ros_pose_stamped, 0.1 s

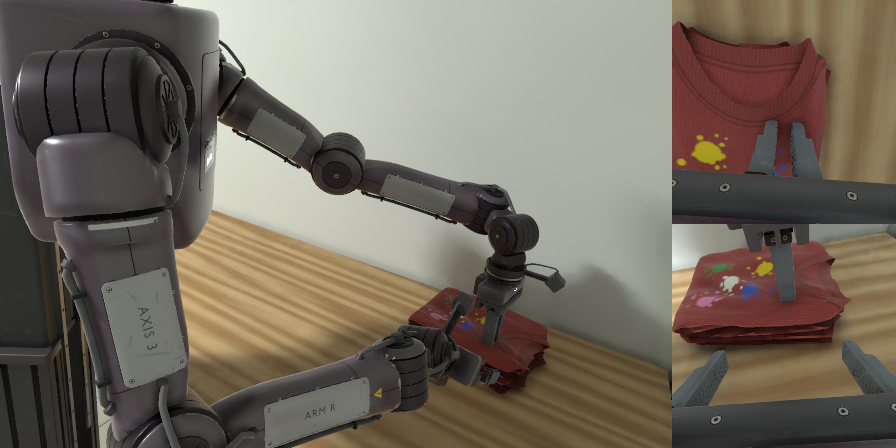R 569 17 79, 62 60 -50, 69 -72 -1, 110. L 655 88 79, 3 -4 -100, -72 -69 0, 13. Base. Camera 211 -650 581, 15 92 -37, 99 -11 12
right_pose: {position: {x: 0.5695, y: 0.0170, z: 0.0790}, orientation: {x: -0.804, y: -0.323, z: -0.462, w: 0.189}}
right_gripper: {position: 0.1100}
left_pose: {position: {x: 0.6554, y: 0.0882, z: 0.0789}, orientation: {x: 0.920, y: -0.391, z: 0.023, w: 0.010}}
left_gripper: {position: 0.0126}
base: {forward: 0.0000, left: 0.0000, turn_left: 0.000}

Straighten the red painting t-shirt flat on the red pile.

right_pose: {position: {x: 0.5693, y: 0.0171, z: 0.0789}, orientation: {x: -0.804, y: -0.323, z: -0.462, w: 0.189}}
left_pose: {position: {x: 0.6557, y: 0.0890, z: 0.0974}, orientation: {x: 0.920, y: -0.391, z: 0.026, w: 0.009}}
left_gripper: {position: 0.0156}
